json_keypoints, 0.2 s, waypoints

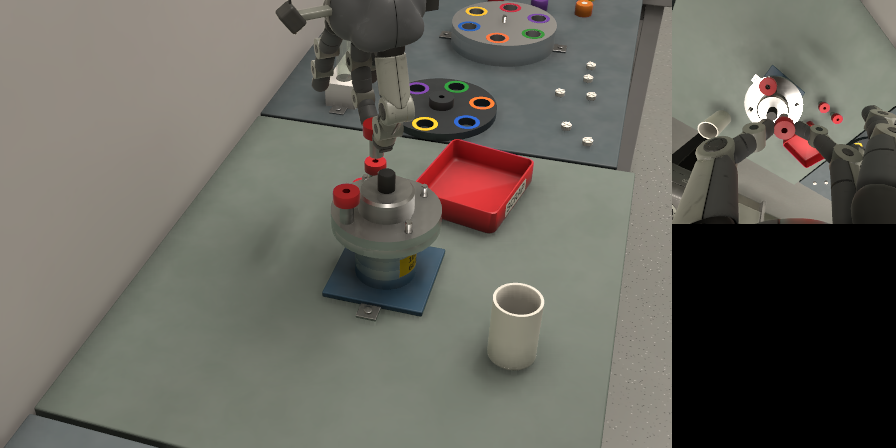R 562 -110 203, 0 0 -100, 59 -81 0, 23, tips 0 -24 175, 30 107 170, 0 23 178, -30 106 171. Camera 325 706 711, 26 -75 -61, -95 -31 -2
{"arm": {"points": [561.6, -109.5, 322.9, 548.8, -92.4, 202.8, 574.4, -127.3, 202.9], "thumb": [0.0, -23.9, 175.3], "index": [30.3, 106.8, 169.9], "middle": [0.0, 22.7, 177.5], "ring": [-30.3, 106.1, 170.9]}}

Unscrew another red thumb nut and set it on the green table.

{"arm": {"points": [609.0, -94.0, 312.9, 600.0, -82.9, 192.8, 618.0, -105.7, 192.9], "thumb": [0.0, -11.0, 170.9], "index": [30.3, 98.8, 174.9], "middle": [0.0, 1.2, 169.6], "ring": [-30.3, 100.1, 173.9]}}
